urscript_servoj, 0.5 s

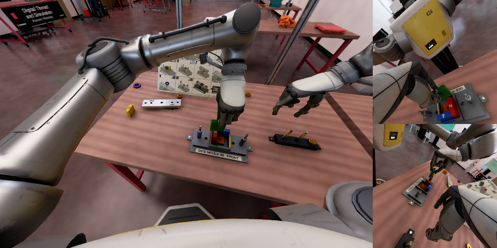R joints 63 117 -57 129 141 -58 -53, 407 -399 152, 0 0 -100, 30 95 0, 37, tips 13 14 134, 16 87 135, 7 47 80, -11 43 71. L joints 95 12 -58 92 131 -100 -80, 393 -153 151, 0 0 -100, 99 -13 0, 2, tips 16 -37 134, 17 -62 136, 7 -48 70, -11 -46 61. Torso joints 632. Base. Camera 131 -11 467, 64 -6 -77, -10 -99 0
servoj([1.0981, 2.0464, -0.9993, 2.2484, 2.4666, -1.0109, -0.9287]) # right
rq_move(164) # right
set_thumb([0.013, 0.014, 0.134]) # right
set_index([0.016, 0.087, 0.135]) # right
set_middle([0.007, 0.047, 0.080]) # right
set_ring([-0.011, 0.043, 0.071]) # right
servoj([1.6636, 0.2104, -1.0179, 1.6105, 2.2944, -1.7403, -1.3977]) # left
rq_move(250) # left
set_thumb([0.016, -0.037, 0.134]) # left
set_index([0.017, -0.062, 0.136]) # left
set_middle([0.007, -0.048, 0.070]) # left
set_ring([-0.011, -0.046, 0.061]) # left
set_torso([0.632])
set_base([0.000, 0.000, 0.0000])

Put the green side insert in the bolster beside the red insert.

servoj([1.0985, 2.0456, -0.9984, 2.2491, 2.4658, -1.0102, -0.9264]) # right
set_thumb([0.012, 0.014, 0.134]) # right
servoj([1.6944, 0.1453, -1.1037, 1.6049, 2.2965, -1.7314, -1.5485]) # left
rq_move(255) # left
set_thumb([0.016, -0.045, 0.133]) # left
set_index([0.018, -0.054, 0.133]) # left
set_middle([0.007, -0.048, 0.069]) # left
set_base([0.000, 0.000, 0.0003])
